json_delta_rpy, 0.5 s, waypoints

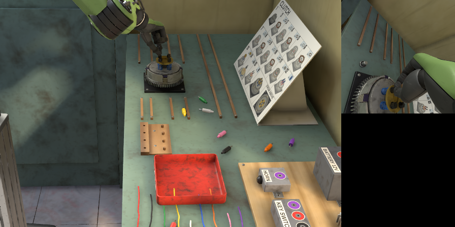R 387 -497 112, -10 -39 -91, 94 -34 4, 0, tips 13 42 122, 17 53 123, 6 45 63, -10 42 57. Base. Camera -1140 -619 814, 85 4 -53, 7 -100 3

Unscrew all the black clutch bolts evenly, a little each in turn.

{"arm": {"position": {"x": -5.1, "y": 1.6, "z": -2.9}, "rotation": {"roll": -12.2, "pitch": 4.5, "yaw": 39.6}, "thumb": {"thumb_x": 1.9, "thumb_y": -1.3, "thumb_z": 1.1}, "index": {"index_x": -1.0, "index_y": 1.2, "index_z": 1.0}, "middle": {"middle_x": 0.0, "middle_y": 0.0, "middle_z": 2.0}, "ring": {"ring_x": 0.0, "ring_y": -0.3, "ring_z": 1.7}}}
